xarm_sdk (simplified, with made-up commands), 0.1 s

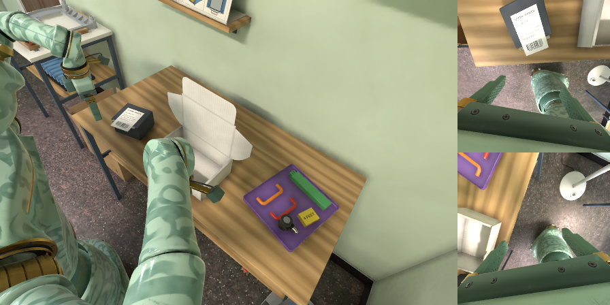R 424 -222 225, 8 -6 -100, -62 -79 0, 110. L 361 277 211, 0 0 -100, 0 -100 0, 110. Base. Camera 311 -462 779, 44 47 -77, 81 -58 11
right.set_servo_cartesian([424.1, -222.4, 224.8, -179.8, -5.4, -38.2])
right.set_gripper_position(850)
left.set_servo_cartesian([360.5, 276.6, 210.7, 180.0, 0.0, 0.1])
left.set_gripper_position(850)
base.move(0.0, 0.0, 0.0)

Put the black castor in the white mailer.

right.set_servo_cartesian([424.2, -222.3, 224.7, -179.8, -5.4, -38.2])
left.set_servo_cartesian([360.7, 276.6, 210.7, 180.0, 0.0, 0.1])
base.move(0.6, -1.2, 0.2)
